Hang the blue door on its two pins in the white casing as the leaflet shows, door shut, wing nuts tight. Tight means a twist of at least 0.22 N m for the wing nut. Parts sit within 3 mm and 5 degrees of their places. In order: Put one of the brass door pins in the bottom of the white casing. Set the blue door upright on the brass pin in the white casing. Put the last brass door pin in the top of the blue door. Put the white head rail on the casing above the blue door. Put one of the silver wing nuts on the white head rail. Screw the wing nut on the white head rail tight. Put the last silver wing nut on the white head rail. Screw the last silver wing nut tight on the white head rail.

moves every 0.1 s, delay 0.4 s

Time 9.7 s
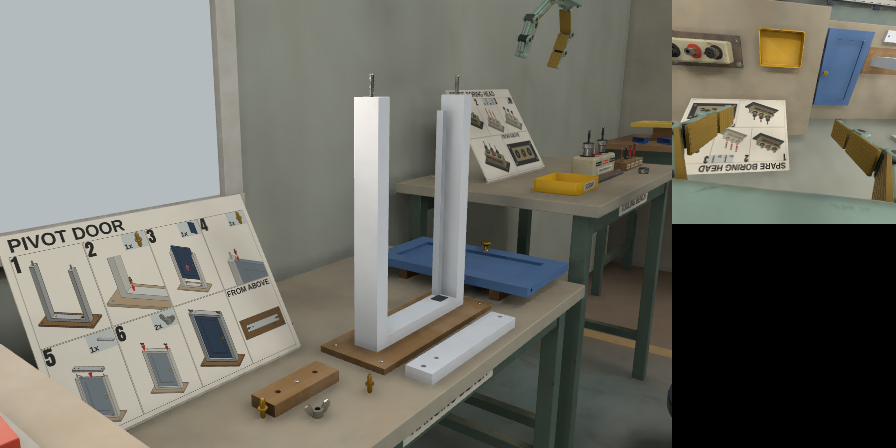C513 R636487659475596509430488430176e717308618

hold
B500501500
B500504500
B500509500
B500514500
B500519500
B500523500
B500527500
B500532500
B500536500
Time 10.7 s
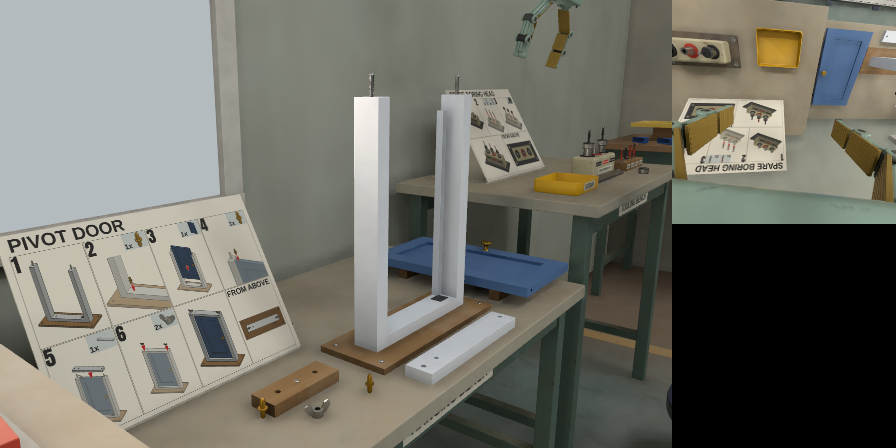C513 R634487657474596509430488430176e715308616

B500540500
B500544500
B500548499
B499551499
B499554500
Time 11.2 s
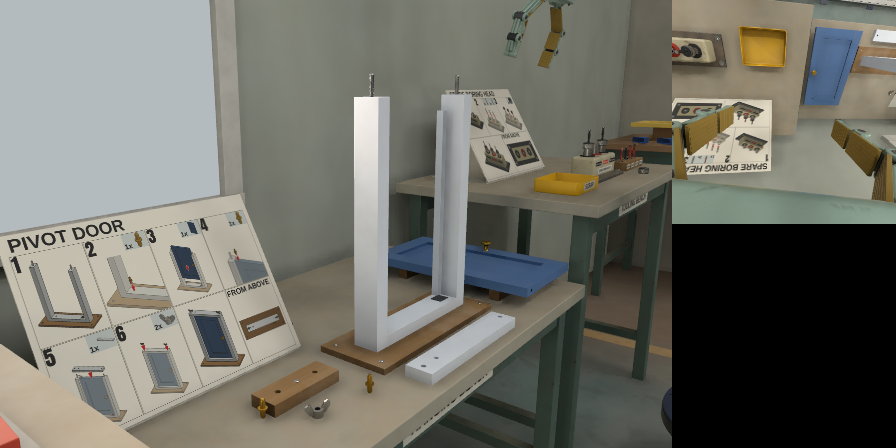C513 R625487645474596509430488430176e706308605

B500557500
B500561500
B500563500
B500566500
B500568500
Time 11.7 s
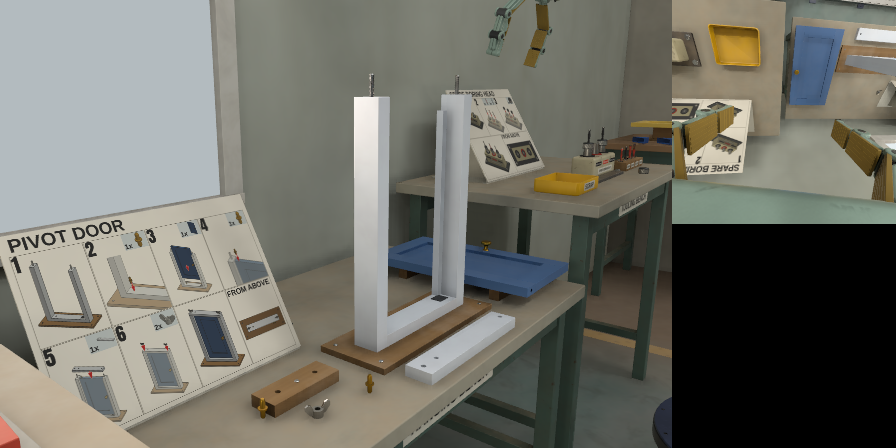C513 R607486624474596509430488430176e685308581

B499570500
B499571500
B500572499
B500573499
B500574500
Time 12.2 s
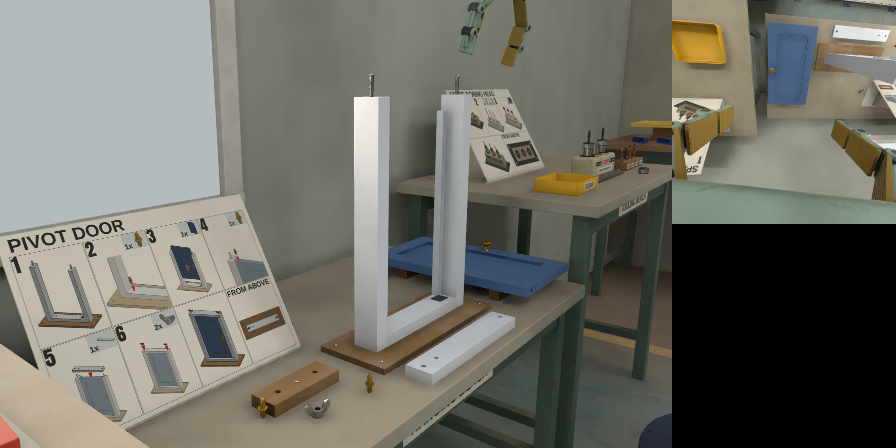C513 R584487598475596509430488430176e663308555

B500575500
B499575500
B499575499
B500574500
B500574500
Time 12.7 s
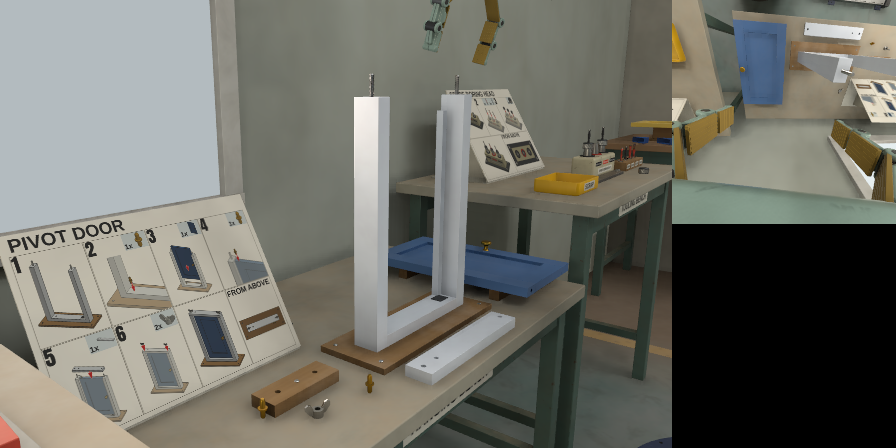C513 R562486573475596509430488430176e643308532

B499573500
B499571500
B500569500
B500568500
B499566499
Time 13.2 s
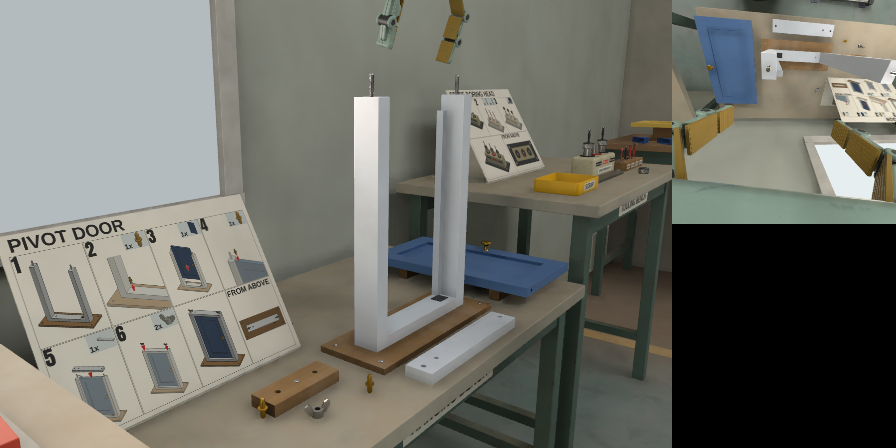C513 R537487544475596509430488430176e618308503

B499564499
B500561500
B500558500
B499554500
B499551500
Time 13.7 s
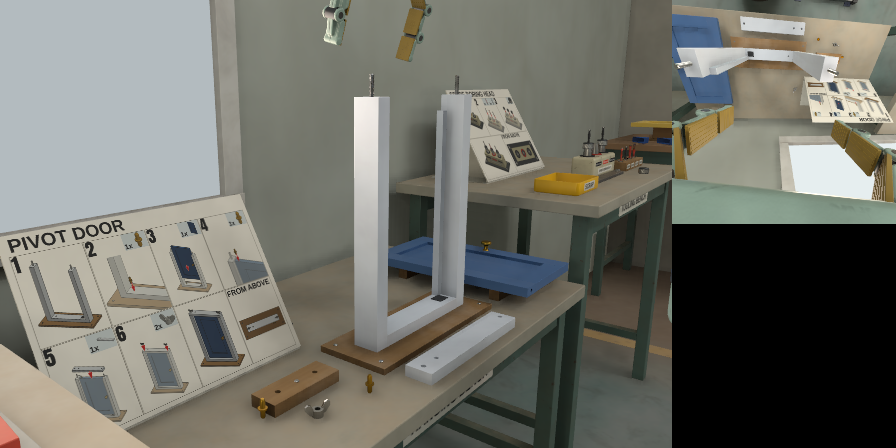C513 R512487514475596510429488430176e590308471

B500548500
B500545500
B500541500
B500536500
B499532500
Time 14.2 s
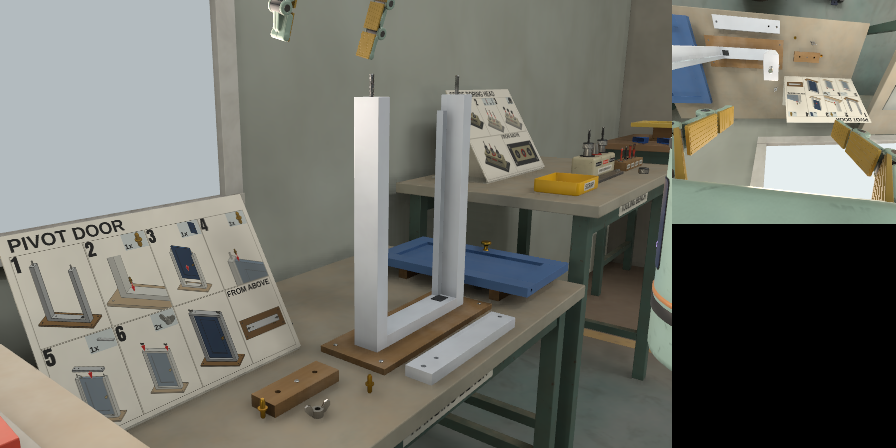C513 R493487492475596510429488430176e572308449

B499528500
B500523500
B500519499
B500514499
B500510500
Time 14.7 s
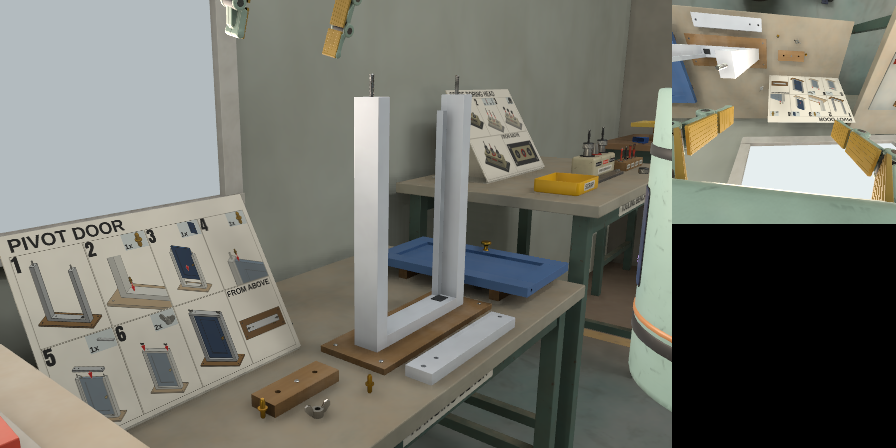C513 R480487477475596510429488430176e560308435

hold
hold
hold
hold
hold
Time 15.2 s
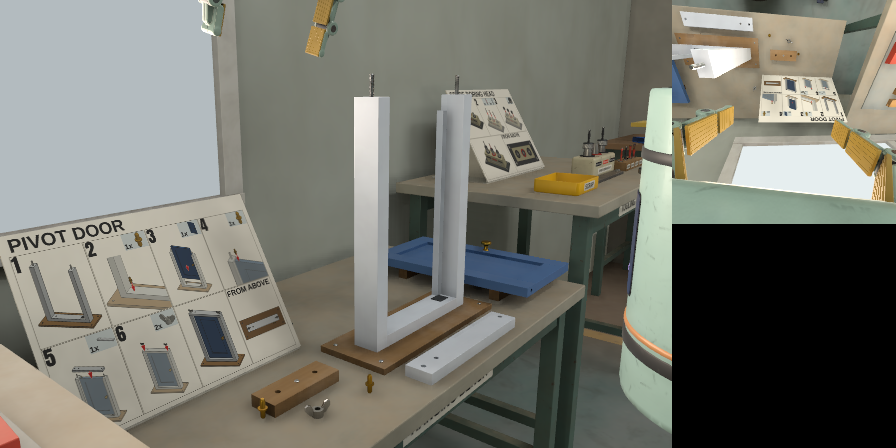C513 R475487472475596510429488430176e556308431

hold
R501504499499504501460
R502509498499508501460
R504515497498513502460
R504518496497517503460
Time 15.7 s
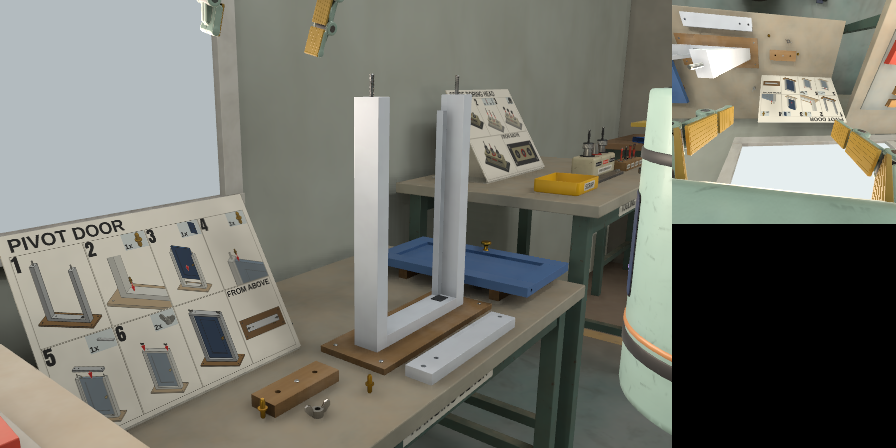C513 R475487472475596509429488430176e556308431

R506520496497519504460
R506520496497519504460
R506519496497518503460
R507518497496518502460
R506518497496519503460
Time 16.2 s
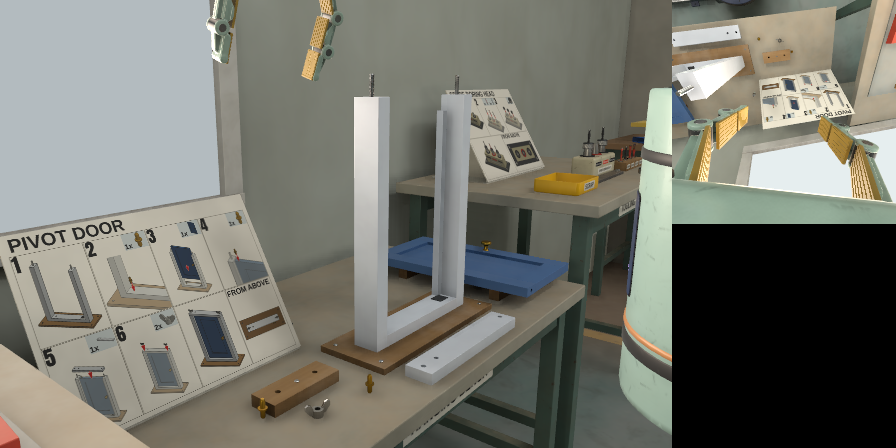C513 R477493470473596511417483447129e552310432

R507519497497519503460
R507518497498518504460
R507519498497518504473
R505519497497518503500
R505518497497518503500
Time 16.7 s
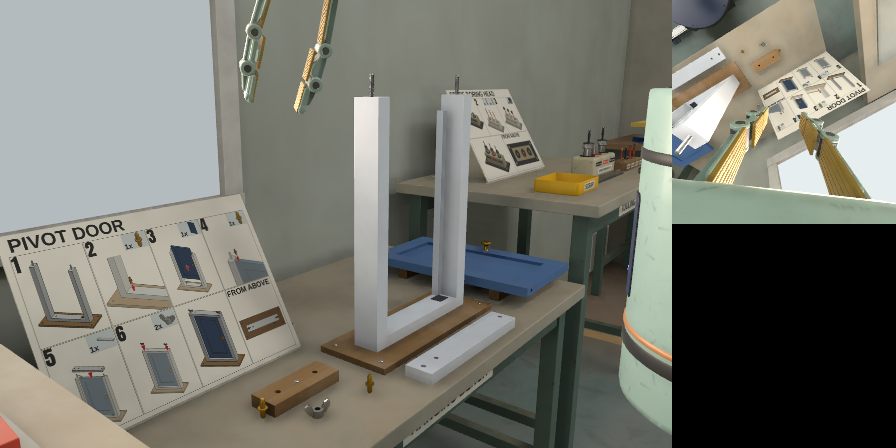C513 R480504468472595515405475483049e544314435

R505518497497519503500
R505518499497519503500
R505518498496519502500
R504518498496519503500
R503518498497518503500
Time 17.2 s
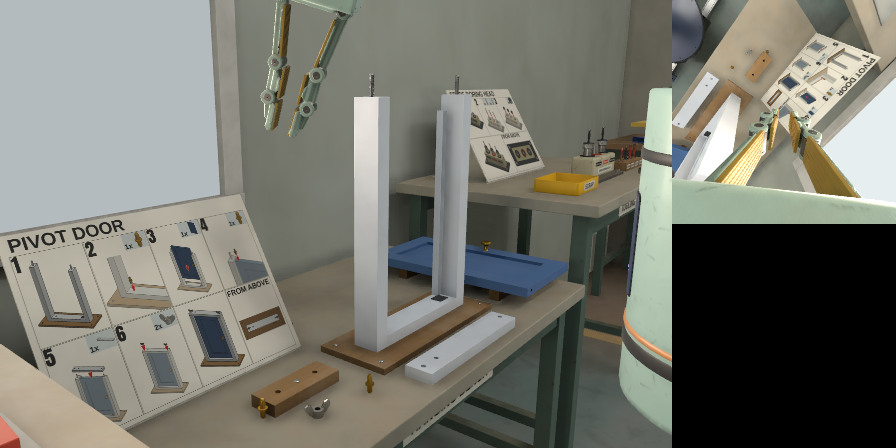C513 R483513467472594520407469517022e534320437

R503519498497518503500
R503519497497519502500
R503519498497519502500
R503519498497518503500
R503520498497518503500
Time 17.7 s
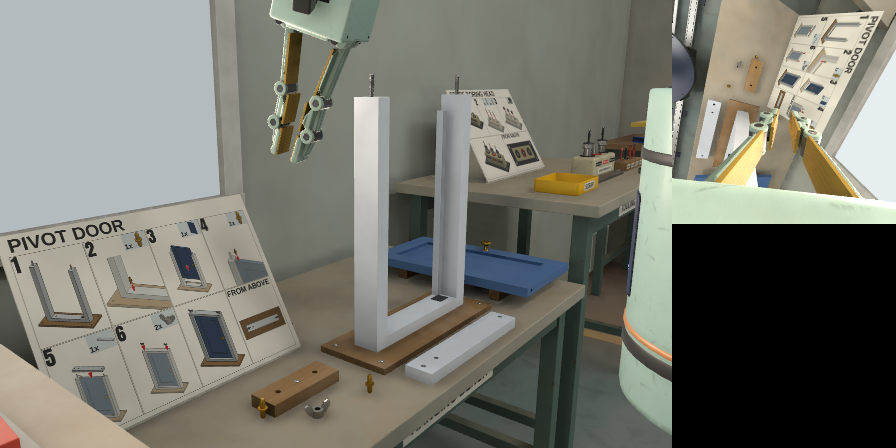C513 R485523466474594523420466549022e524327439

R503520497498519503500
R503519497498519503500
R504519497497519503500
R504519497497518503500
R504520497498518503500
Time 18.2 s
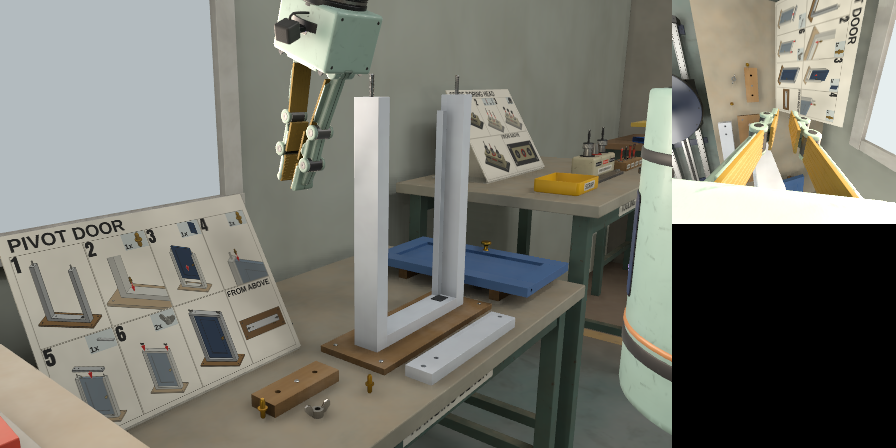C513 R486532465477594525440466573022e515334440

R504519497498519503500
R505519497498519503500
R505519496498519503500
R505519496498518503500
R506519497498518503500
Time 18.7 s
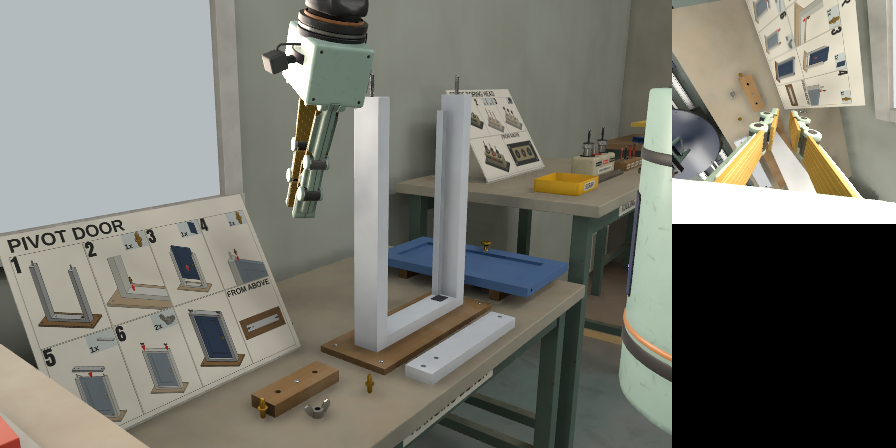C513 R488543463481594529474467591022e501346440

R507518497498519504500
R507518497498519504500
R507517496499518504500
R507518496499518504500
R507517495499519504500
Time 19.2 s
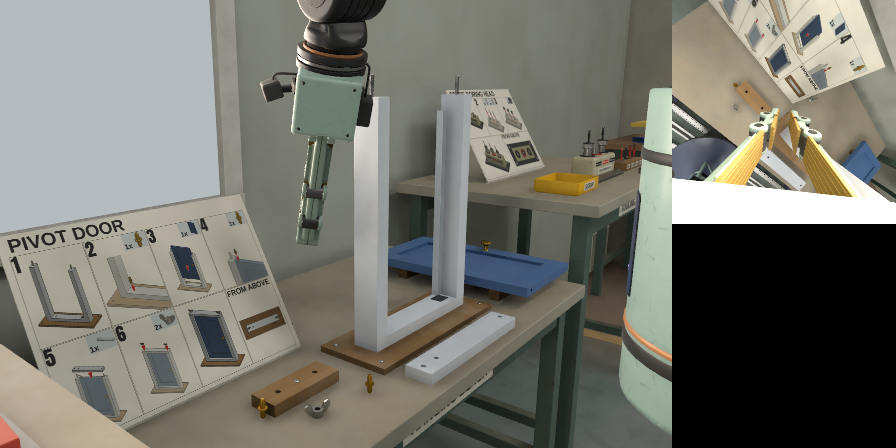C513 R491553462486594531508470595022e491356440

R508517496498519504500
R509517496499518504500
R509517496499518504500
R509517495499518504500
R509517496499519504500
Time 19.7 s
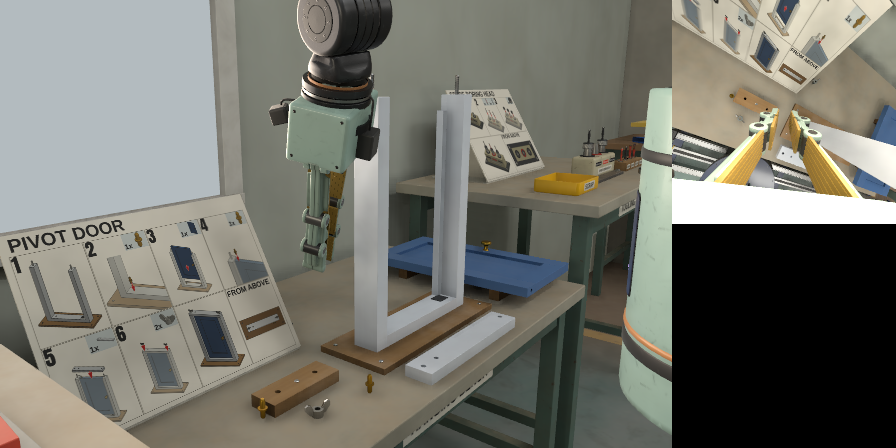C513 R494561460489594533539474588022e484365438

R510517496499519504500
R510517495499519505500
R510517495499518505500
R510517495499518505500
R511517495499518505500
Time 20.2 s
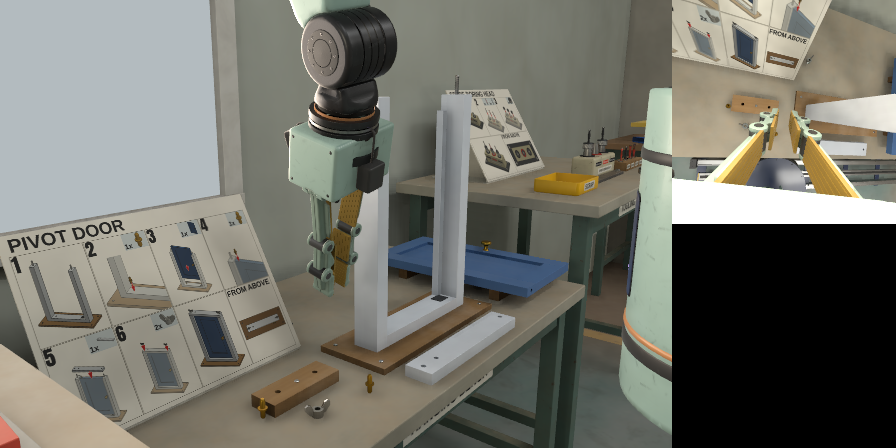C513 R499570458493594534568480570022e476376437

R511516495499518505500
R511517495499518504500
R511517494499519504500
R511517494499519505500
R511517494500518505500
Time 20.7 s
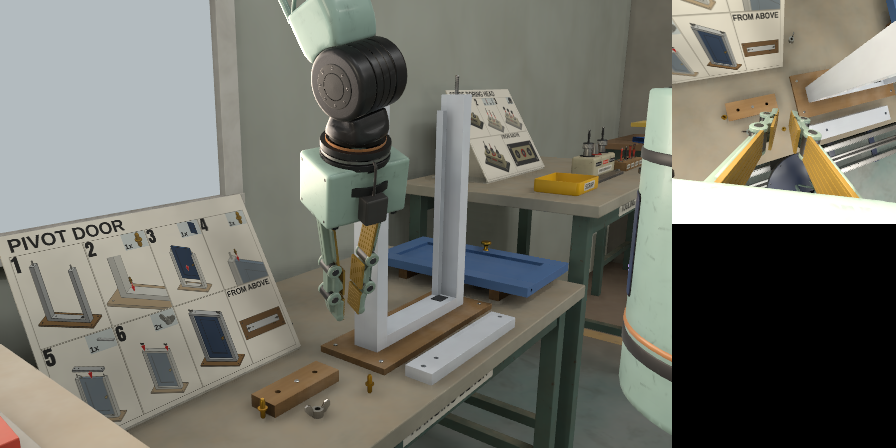C513 R505580455496594534591489541022e468390436

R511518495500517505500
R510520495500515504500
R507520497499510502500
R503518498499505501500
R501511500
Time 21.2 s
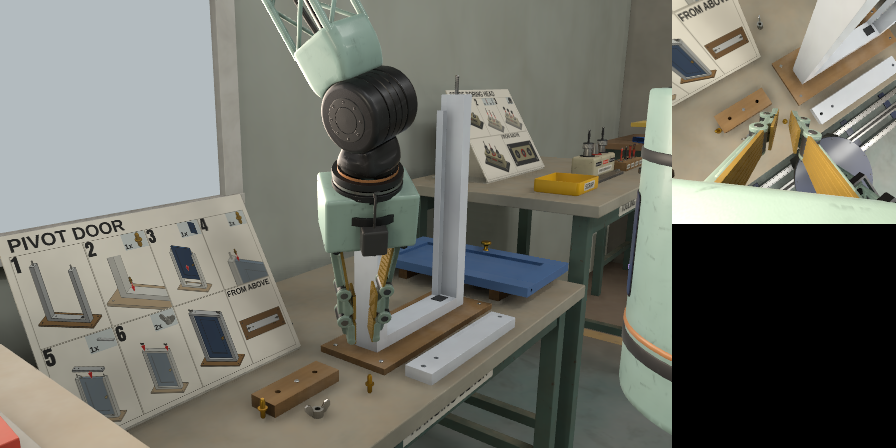C513 R510589452499594535600498508022e462403434

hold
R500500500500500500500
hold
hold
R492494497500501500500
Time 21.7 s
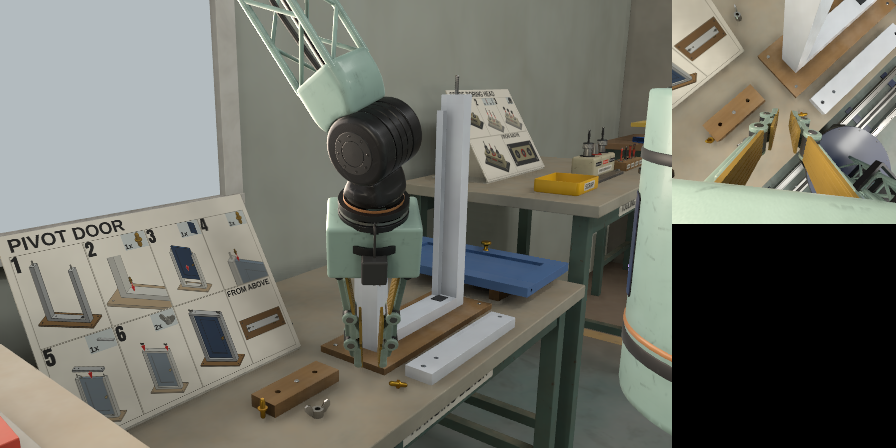C513 R513596451501594534600500498022e459412434

R483488493501502500500
R471486488501503499500
R462489485501504499500
R456494482501505499500
R455498480500506499500
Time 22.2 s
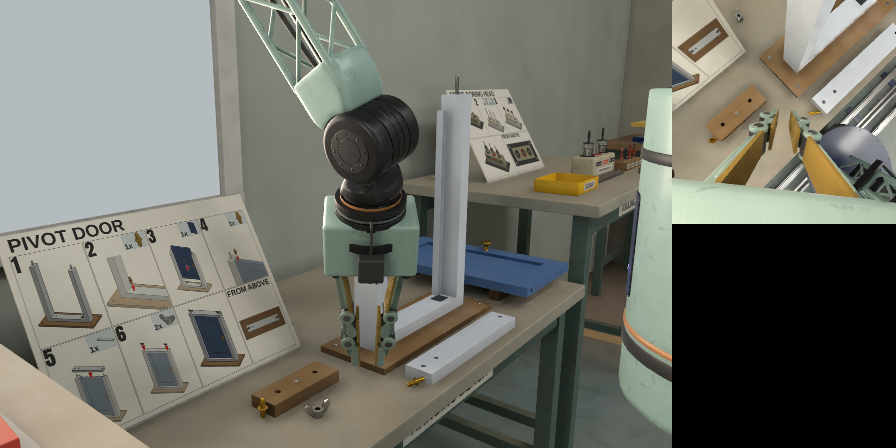C513 R510595450501594534600500497022e460410433

R455500479499506500500
R457500480499505501500
R461503481499505501500
R465506484499505502500
R477511490
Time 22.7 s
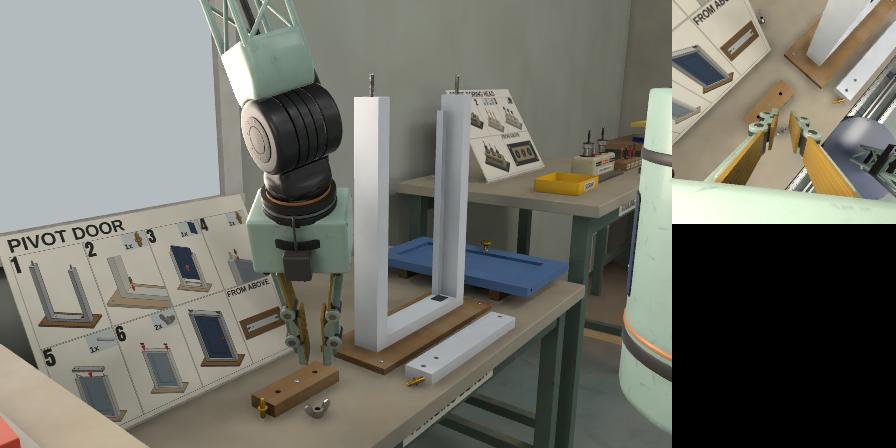C513 R490591442506593536599499488022e461397416

R490513496499501502500
R497510500
hold
hold
hold
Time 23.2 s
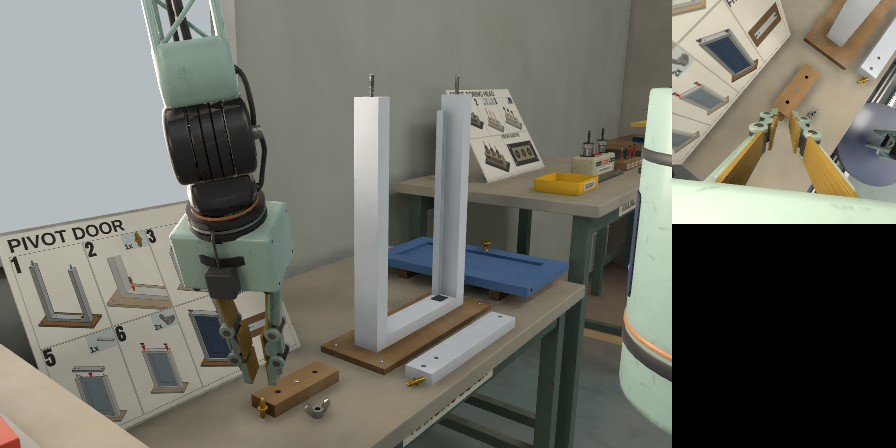C513 R474595434508593535598499481022e461397405

R500506501499500500494
R499513502
R499518502
R500518501
R500514500
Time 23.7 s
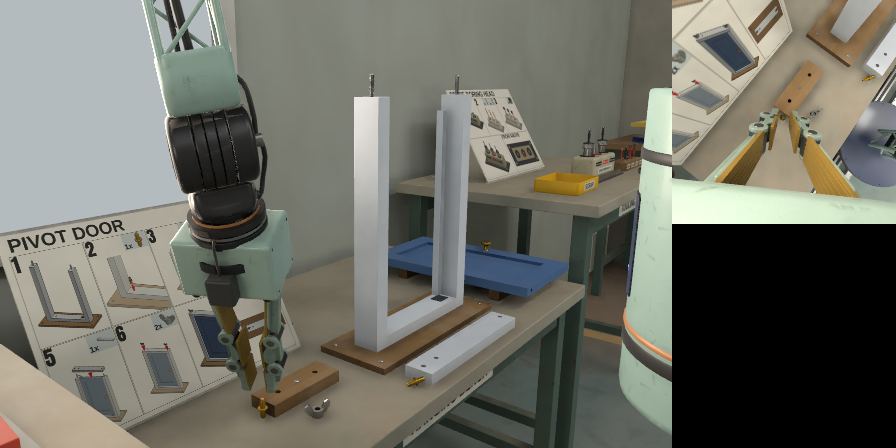C513 R473596434506594534598500481022e460399405

R500509500
R500504500
hold
hold
R500499500500499500484
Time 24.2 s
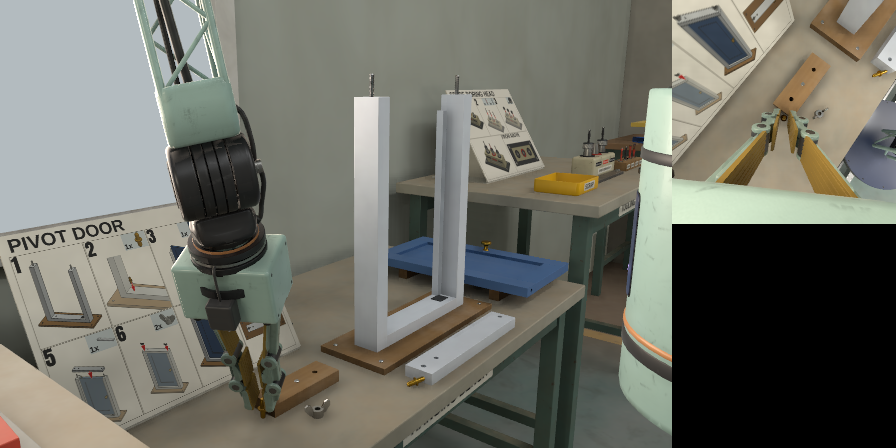C513 R473605434507594533598500481016e457408407

hold
hold
hold
hold
hold
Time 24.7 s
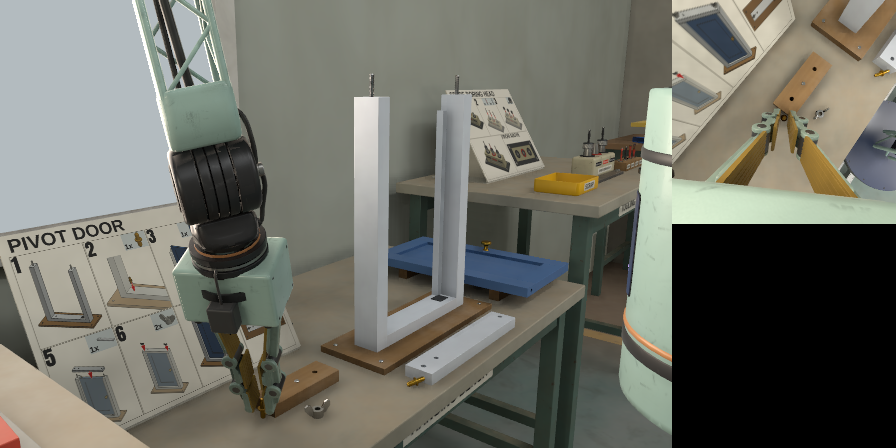C513 R473605434506594533598500481007e457408407

R500493500
R500483501
R501469504499496500500
R501458510499492499500
R503451515498488499500
R503448517498485499500
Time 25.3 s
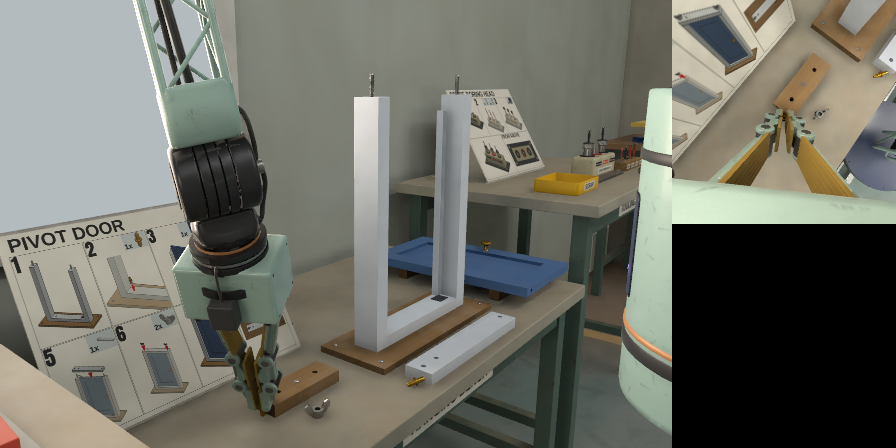C513 R473602434506594533598500482006e458405407

R503448519499483499500
R502448519499482499500
R500450520499481499500
R499451520499481500500
R498454519500481500500
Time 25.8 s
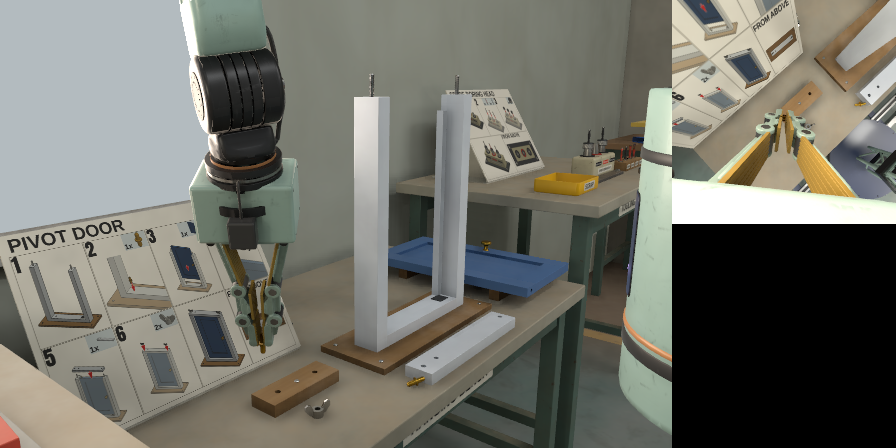C513 R474577441498595531600500505006e471378416

R497456520501481501500
R497458522501481501500
R498460525502481501500
R501461528503481501500
R503462531504481502500
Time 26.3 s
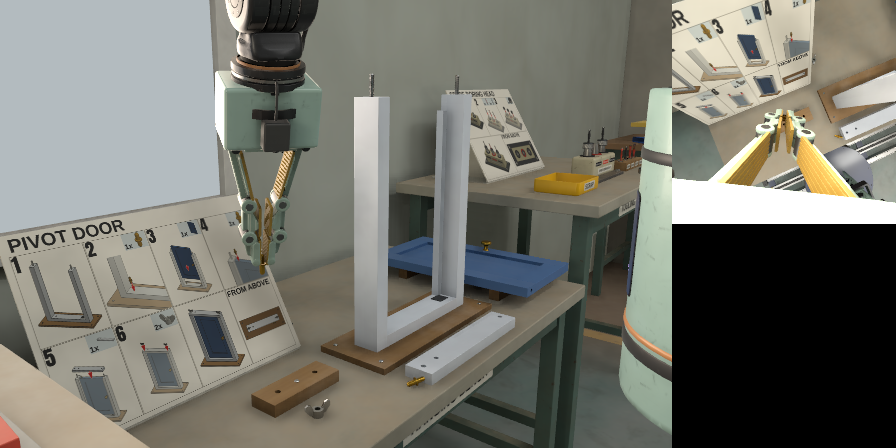C513 R474554450489596527593501536006e486357425

R506462536505482502500
R509464540506483501500
R512466543507485501500
R514468545507486501500
R517471547508487500500
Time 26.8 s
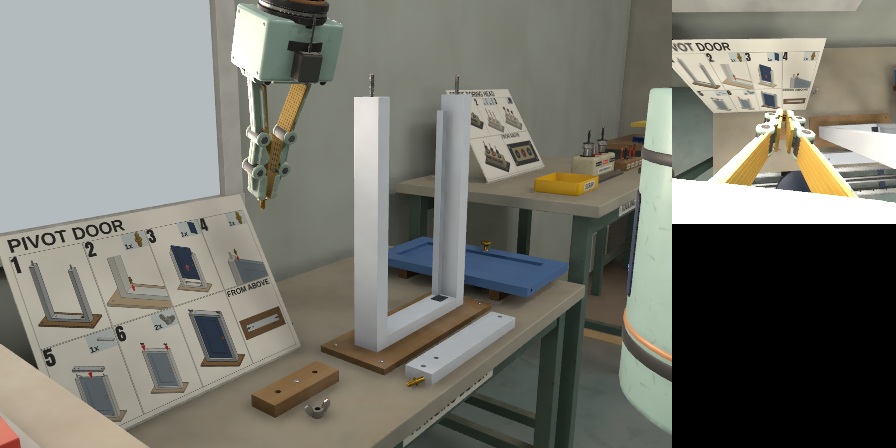C513 R475531466476594525573500568006e512335438

R520474548508488499500
R523478547509489499500
R525481547509490499500
R529485547509490498500
R532490545508489496500
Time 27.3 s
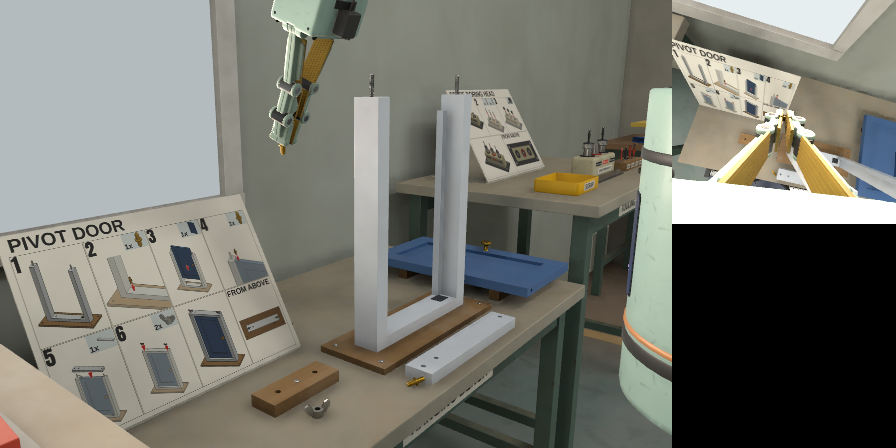C513 R482516487469591528554493584006e530325448

R536497541507488494500
R539505536506487493500
R540516528505486492500
R539525518504485491500
R536533505502484490500
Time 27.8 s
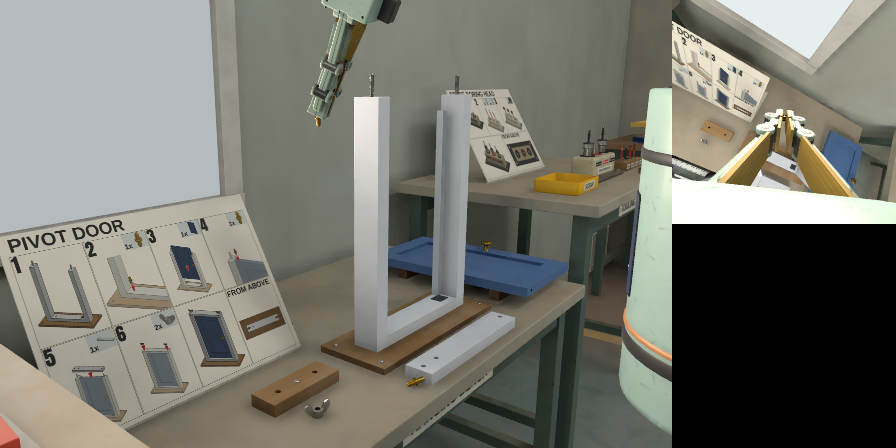C513 R496508511465588532534481592006e549320459

R532540495499484490500
R527545486497485491500
R524547480496485492500
R521547474495485494500
R519547471493485495500
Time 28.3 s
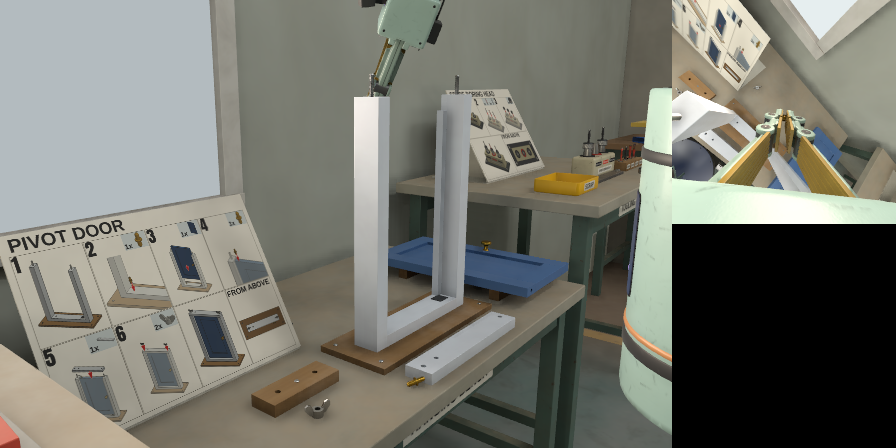C513 R518522520470592526500473596006e556328480

R517547470492485496500
R516546469492485496500
R516546469492485497500
R517546470492486499500
R517547471492486500500
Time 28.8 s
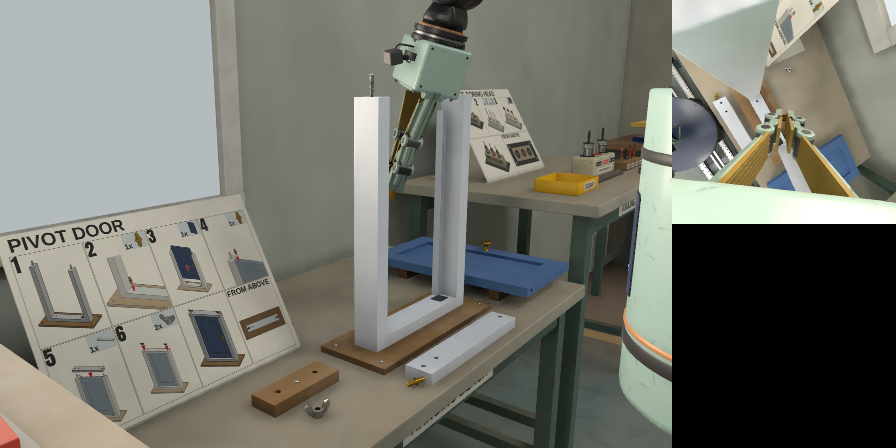C513 R528544508474596512474481595006e551342496

R516548472492486501500
R516548473492486502500
R514545477493487503500
R508538484494490503500
R498530494495492502500
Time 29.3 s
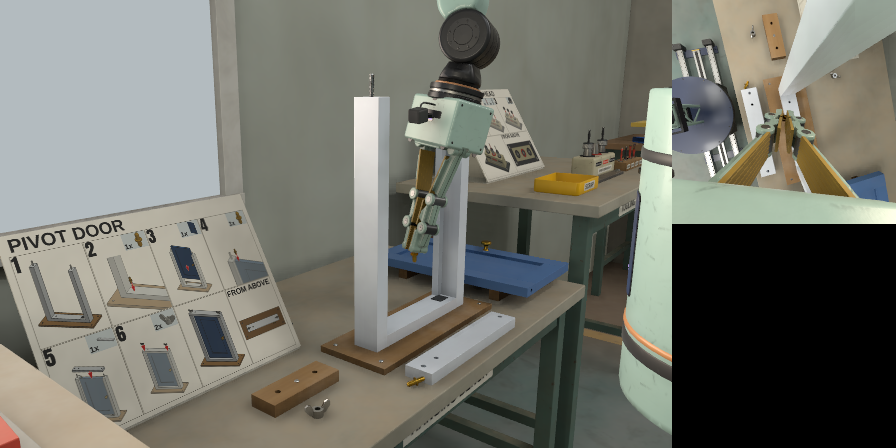C513 R536568493476597493450494586006e545367517

R485519508497495501500
R475511518498497501500
R470506523
R469506523
R472507518
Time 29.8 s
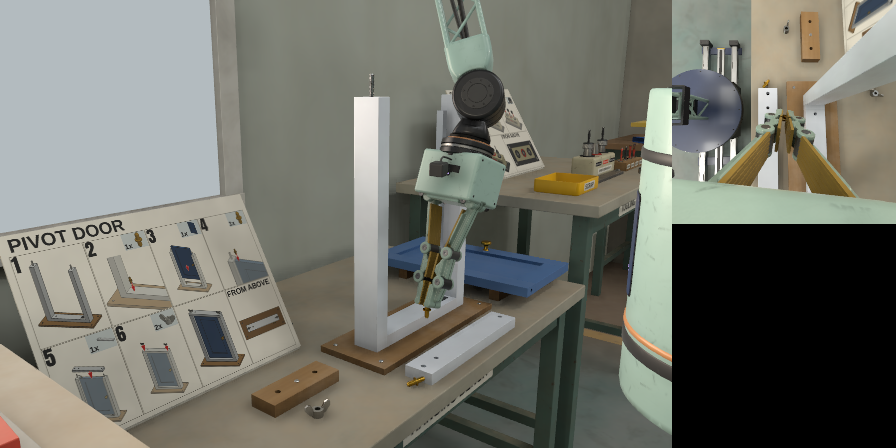C513 R539588485475594478434500575006e546395534

R478508513
R486508507
R494507503
hold
R500501500501500500500
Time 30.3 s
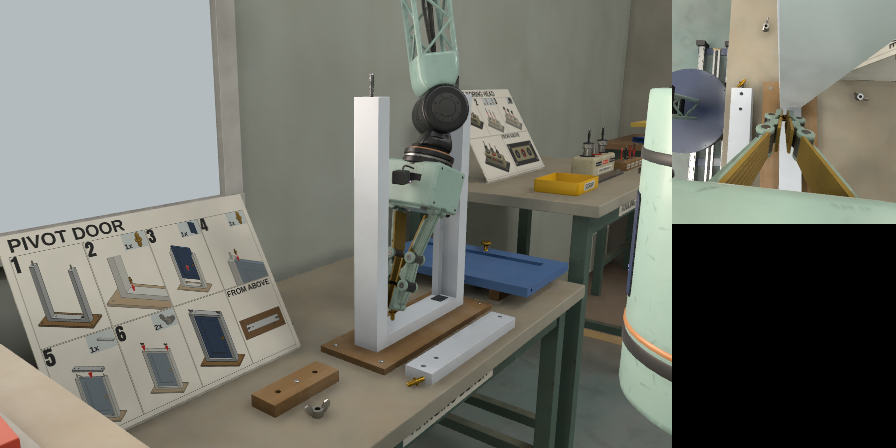C513 R524593496475594476432501574006e537397530

hold
hold
hold
R500501501
R500503501
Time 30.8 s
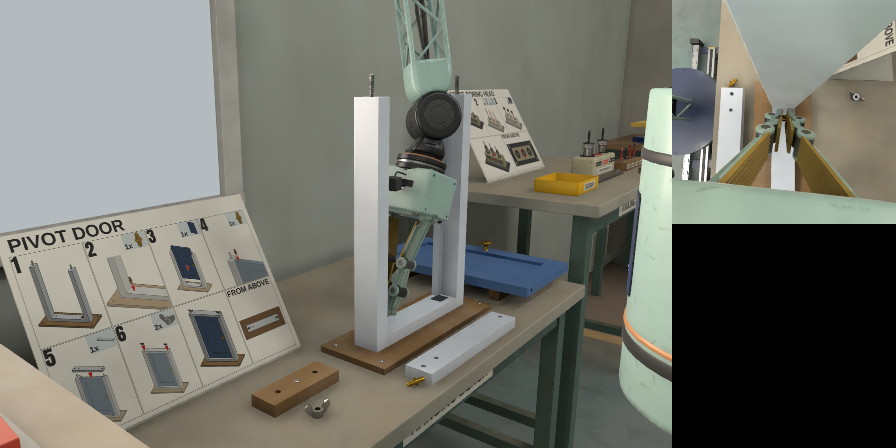C513 R522595496475594477433500574006e535399530

R500505501
R500506500
R500506500
R500506500
R500506500
